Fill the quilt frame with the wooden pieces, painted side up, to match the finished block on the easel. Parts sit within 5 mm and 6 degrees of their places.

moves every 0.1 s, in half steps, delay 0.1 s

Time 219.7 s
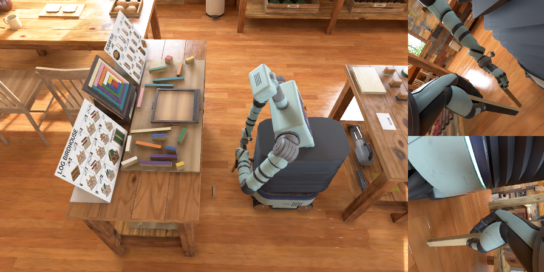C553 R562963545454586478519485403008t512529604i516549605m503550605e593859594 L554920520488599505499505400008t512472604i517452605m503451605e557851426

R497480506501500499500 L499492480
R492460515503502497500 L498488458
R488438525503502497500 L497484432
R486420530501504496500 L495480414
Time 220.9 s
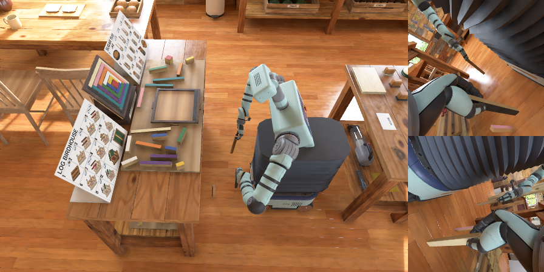C553 R554920562462592488511491401008t512529604i516549605m503550605e587825629 L550910472486599505498504400008t512472604i518452605m503451605e560826389

R486434525503502497500 L497484427
R491452519501502499500 L498488449
R496474510 L499492475
hold
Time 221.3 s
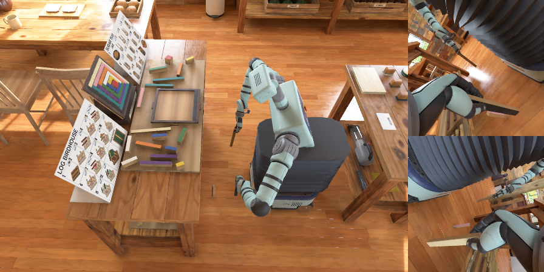C553 R552907567464593490508493401008t512529604i516549605m503550605e584810634 L549907457486599504499504400008t512472604i518452605m503451605e562814381

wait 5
R503496500 L503498500
hold
hold
hold
R500494500 L501494501
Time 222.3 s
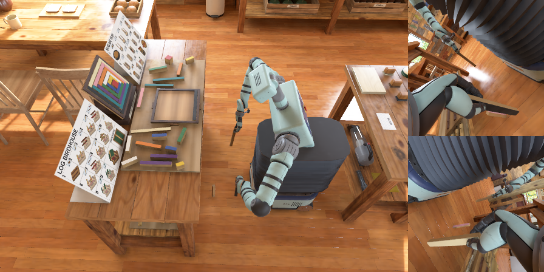C553 R552907567464593490508492401008t512529604i516549605m503550605e584809634 L549907457486599504499504400008t512472604i518452605m503451605e562813381

R500484500e493486496 L500484500e496486504
R500472500e495474493 L499472499500500503500e498470509
R500462500e500464492 L500460500e499456513
R500454500501500501500e501456490 L501454501e499448513
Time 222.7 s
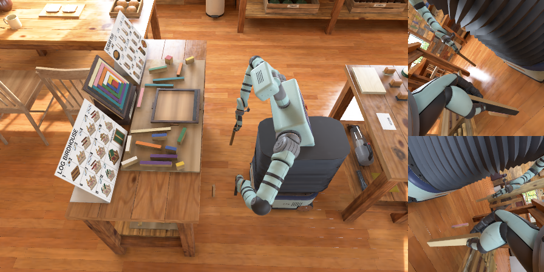C553 R551903567464593490508492401008t512529604i516549605m503550605e584806634 L548903457485599504499504400008t512472604i518452605m503451605e563809381

R503446500e502448491 L501446501e498442514
R501446499e502448491 L500446500500500500500e498440514
R500450500500500500500e501452490 L501450501e496444516
R501456501e501456490 L503456500e496448516
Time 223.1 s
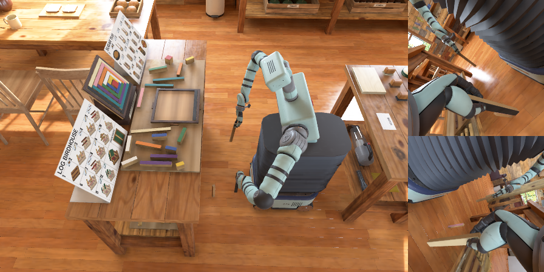C553 R551891567463593490509493401008t512529604i516549605m503550605e585794632 L548891457484599504498504400008t512472604i518452605m503451605e564797384

R503460500e499460489 L500460500e498452517
R501460499e499460489 L501460501e498450517
R501460499e502460489 L503460500e498450517
R503458500e502458489 L501458499e498450517
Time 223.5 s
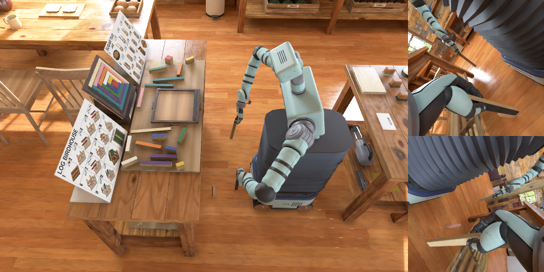C553 R551882567463592490509493401008t512529604i516549605m503550605e586785630 L548882457485599504498504400008t512472604i518452605m503451605e564785386

R503456500e502458489 L503456500e498450517
R501460499e502460489 L503460500e499452518
R503462500e502462489 L501462501e499454518
R501460501e502460489 L503460500t503479491i499510496e499454518
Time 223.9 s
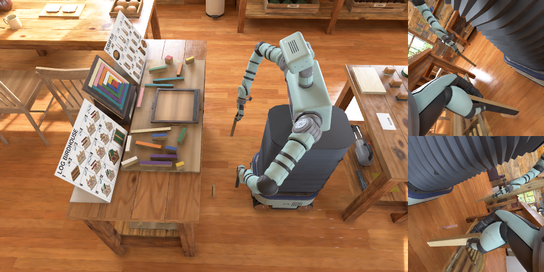C553 R551874567463593490509493401008t512529604i516549605m503550605e588775628 L548874457485599504499504400008t512472604i518452605m503451605e565774390

R503458500e502458489 L503456500e501452517
R503456500e502458489 L503456500e501452517
R503460500e504462490 L504460501e499454518
R503462500e504464490 L503462500e501456517
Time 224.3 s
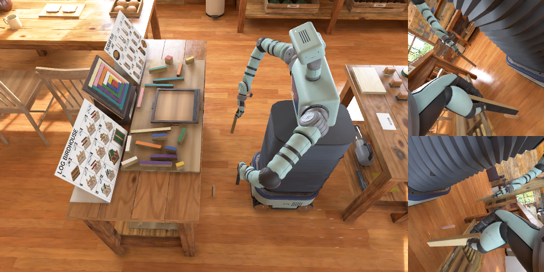C553 R551865567463592490509493401008t512529604i516549605m503550605e589766626 L548865457485599504498504400008t513472604i517452605m503451605e566764393

R503462500500500497500e504464490 L501462499e502458515
R503466500e504466487 L504466498499500499500e504462517
R504474498e504474484 L503474500e504470520
R504484498e504486490 L503486500e502484515
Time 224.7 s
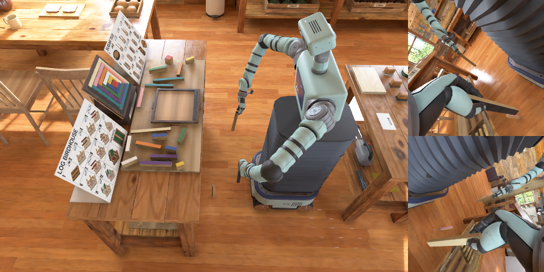C553 R552858567465593490509492401008t512529604i516549605m503550605e591758624 L548858457485599504499504400008t513472604i517452605m503451605e567754396

R503494500e501498496 Le499496507
Re497502500
L500496500500500500500
hold
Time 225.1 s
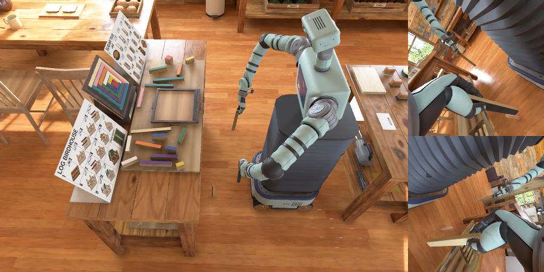C553 R552857567465593490508492401008t512529604i516549605m503550605e591757623 L549857457486599504499504400008t513472604i517452605m503451605e567752397

hold
R500490506504500504500 L498486493497502503500
R496484516507500507500 L492480485493502507500
R494478524512500511500 L489474476488502510500
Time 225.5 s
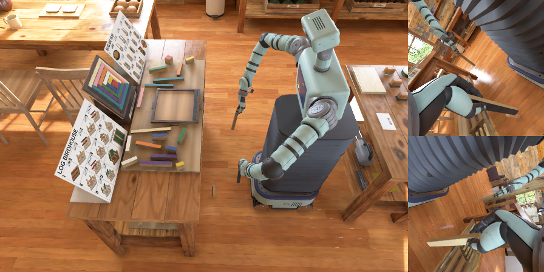C553 R552856569463593492509495400008t512529604i516549605m503550605e592756624 L548856456484599502498502400008t513472604i517452605m503451605e567751397

R493474531516500515500 L486466471484504512500
R490468537521500516500 L483458463481504515500
R491462543524500519500 L481454458480504517500
R492458544525500520500t503518493i501487495 L481452456477506517500
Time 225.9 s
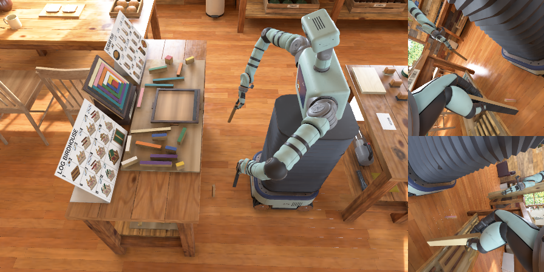C553 R549850577453588504508509401008t512529604i516549605m503550605e594750627 L544849449474596490496489401008t513472604i517452605m503451605e568745392

R494458546525500517500 L484450453475506515500
R495454547526500516500 L486448452475504515500
R496450545528500517500 L488446454475504515500t501479492i500512496m500506498
R498448547528498517500 L489444452472504515500e502440491
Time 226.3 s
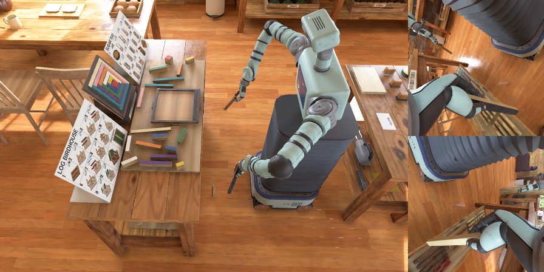C553 R547841588442579521506530405008t512529604i518549605m503550605e598740631 L540838438461589474494470405008t514472604i517452605m503451605e570733388

R502446548528498514500 L492442449472504515500
R502442548528500514500 L495440449472504513500
R501438547528500514500 L495438449472506513500
R502436545529498513500 L495438449471506514500e530462482
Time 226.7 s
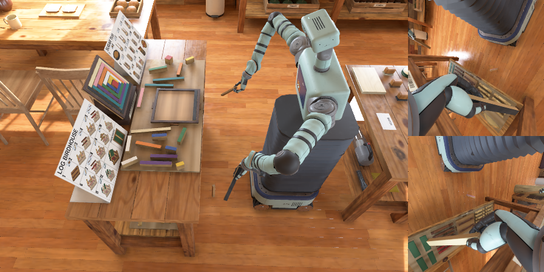C553 R547828599434565536502550414008t512529604i518549605m503550605e602729634 L537825426451577459495451413008t513472604i518452606m503451606e573721385

R503436544529498513500 L496438451471506514500e543474474
R502434542529498513500 L498438452472506513500e541472475
R499434540529496513500 L496438453472508513500e537474480
R496436537527496511500 L495440458474508514500
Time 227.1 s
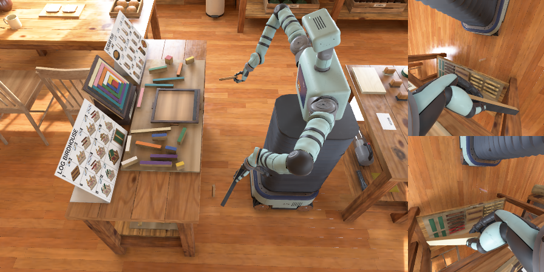C553 R547814609427550548498568427008t512529604i518549605m503550605e608718636 L536811415441561448497433426008t513472604i518452606m503451606e581713380

R495434536526494513500 L492440461474508514500e540480483
R491436530526492513500 L490444464475510512500
R487438526527492511500 L487446467475512512500
R483442522526492513500 L486450471475512512500
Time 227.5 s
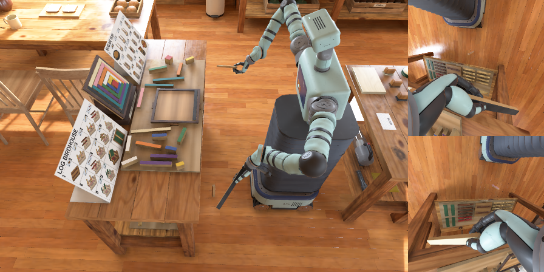C553 R545799617421533552495581442008t512529604i518549605m503550605e616710636 L533798406431544443499420440008t513472604i518452606m503451606e591709376

R480448517526490513500 L483454477478514512500
R474452511525488512500 L482458481479516514500
R472456504523486510500 L479464484479516511500t500479491
R469462499523484510500 L477472490479516511500
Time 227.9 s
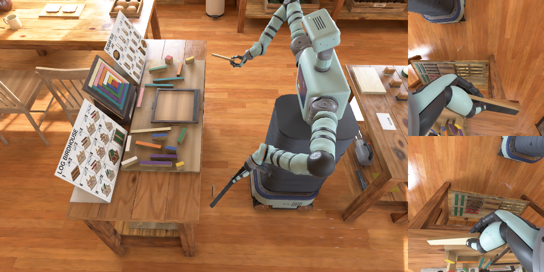C553 R540788620415516550493590458008t512529604i518549605m503550605e619707635 L529788402421527445501411454008t513472604i518452606m503451606e596706374

R466468493520484510500t503519493i499488495 L474476493482518511500
R464476486519482509500 L473482497483520509500
R462482479520480508500 L472488501482522508500
R461488475520480508500 L470494503482524508500
